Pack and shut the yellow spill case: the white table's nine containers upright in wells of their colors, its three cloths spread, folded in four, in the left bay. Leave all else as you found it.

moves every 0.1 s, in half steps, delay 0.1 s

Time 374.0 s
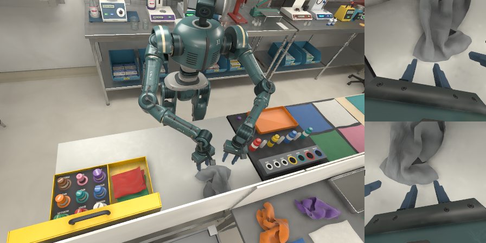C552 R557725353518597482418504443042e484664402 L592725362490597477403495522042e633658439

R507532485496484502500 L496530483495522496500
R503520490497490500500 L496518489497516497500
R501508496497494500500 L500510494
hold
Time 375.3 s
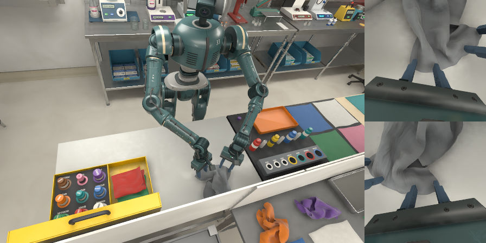C552 R558738350521595478428500431042e487669405 L591738358487595472409500542042e627664439

L500502500
hold
hold
hold
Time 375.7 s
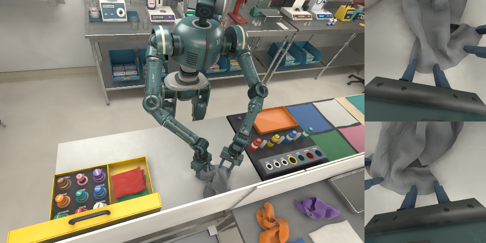C552 R558739350521595477427500431042e487669405 L591739358487595471409500543042e627665439

R500502500 L501502498
R501504498 L500504497
R503508500 L498506499
R503506500 L498506499
R501506498 L498504499
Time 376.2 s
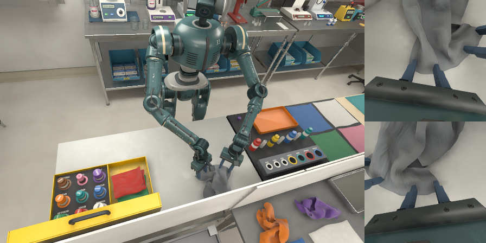C552 R558740350521595478427500431042e488670405 L591740357487595471409500542042e626665439

R501506498 L498504499
R501506498 L498506499
R501506498 L498506499
R501506498 L498506499
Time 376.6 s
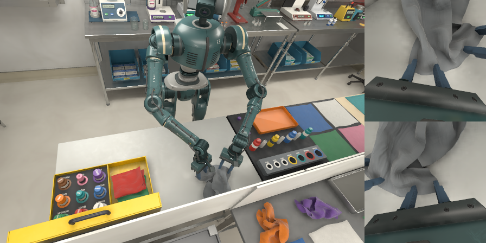C552 R558741349521595477427500431042e489670405 L591741357487595471409500542042e625666439

L500506497
R500506500 L500504497
hold
hold
R500506500500500500490 L500504500500500500492
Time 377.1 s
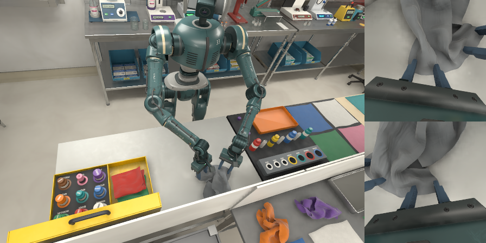C552 R559741349521595477427500431042e489670405 L591741357487595471409500542042e624666439

R502508501500500500490
R502508501500500500490 L498506499500500500490
L499506502500500500495
R499508502500500500493 L499506502500500500490
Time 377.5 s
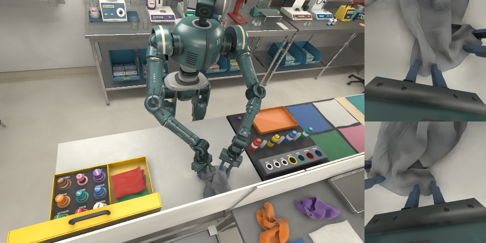C552 R559741349522595477428500431029e489670405 L590741357487595471409500542029e624666439

R500508503 L499508502
R500508503500500500495 L499508502501500498496
L499508502
R500510503502500501493 L499508502500500500493
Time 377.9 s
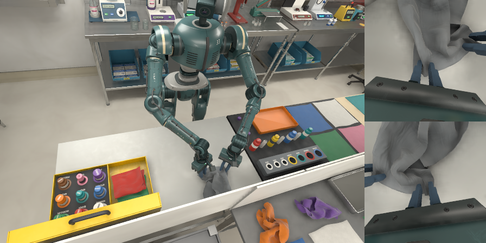C552 R559741350522595476428500431018e489670406 L590741357487595471410501543018e624666439

hold
R499508502502502501495 L500508503503500500494
R500508503503500500495 L500508503503500500495
L499508502
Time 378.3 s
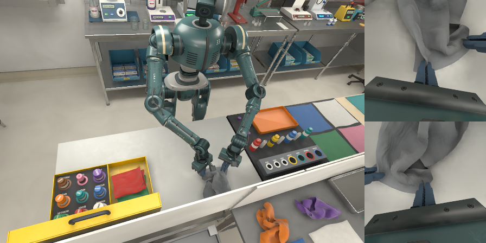C552 R560741350522595477427500431003e489670406 L589741357487595471410500543003e624666439

R500510503500500500500
hold
hold
hold
